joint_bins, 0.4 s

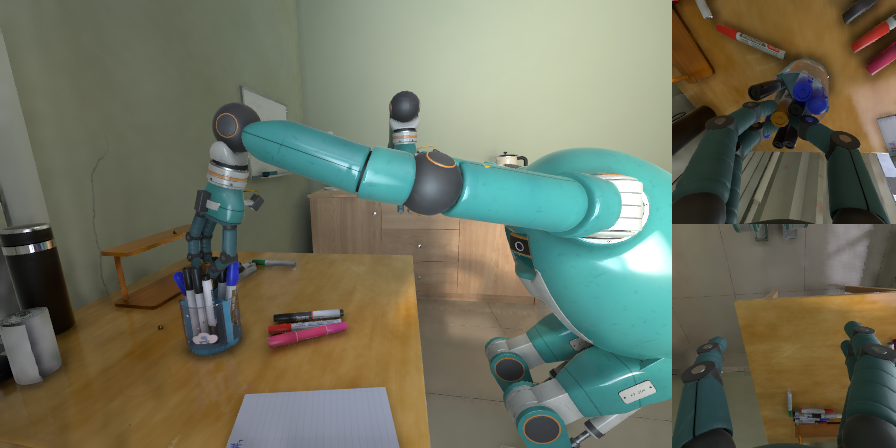R joints 136 34 -52 92 105 -115 4, 437 37 183, -1 0 -100, 0 100 0, 126, tips 0 -75 146, 12 74 147, -12 74 147. L joints 126 56 -48 28 -116 92 153, 764 407 134, 33 4 -94, -87 41 -29, 10, tips 0 13 145, 12 -15 147, -12 -12 146. Torso joints 244. Camera 444 833 303, 22 -95 -21, -98 -21 -5

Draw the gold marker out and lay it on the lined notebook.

128 128 128 128 128 128 128 255 128 128 128 128 128 128 128 128 128 140 133 127 137 127 141 134 0 128 128 128 128 129 128 128 129 128 128
